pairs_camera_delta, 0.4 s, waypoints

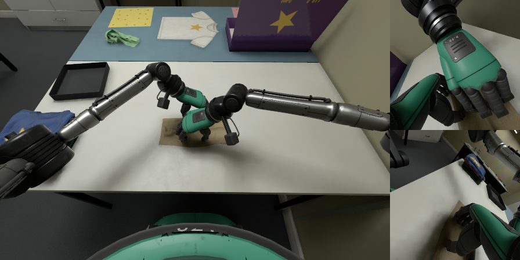R -2 31 571, 0 48 88, -100 3 -1, 47, tips 15 16 124, 21 78 125, 4 78 125, -13 78 122, -28 81 109. L 3 -40 615, 1 60 80, -100 4 -1, 48, tips 15 -16 124, 21 -78 125, 4 -78 125, -13 -78 122, -27 -80 109. Base. Head 0 51. Camera 1298, 0 -54 -84

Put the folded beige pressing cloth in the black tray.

R: position x=+0 y=+5 z=+6 rotation rx=+0.0 ry=+0.0 rz=+0.0 thumb thumb_x=+0 thumb_y=+0 thumb_z=+0 index index_x=+0 index_y=+0 index_z=+0 middle middle_x=+0 middle_y=+0 middle_z=+0 ring ring_x=+0 ring_y=+0 ring_z=+0 little little_x=+0 little_y=+0 little_z=+0 | L: position x=+0 y=+5 z=+7 rotation rx=-0.1 ry=-0.1 rz=-0.1 grip=+1 thumb thumb_x=+0 thumb_y=+0 thumb_z=+0 index index_x=+0 index_y=+0 index_z=+0 middle middle_x=+0 middle_y=+0 middle_z=+0 ring ring_x=+0 ring_y=-1 ring_z=+0 little little_x=+0 little_y=+0 little_z=+0 | base forward=+0 left=+0 turn_left=+0.0 | head pan=+0.0 tilt=-0.1
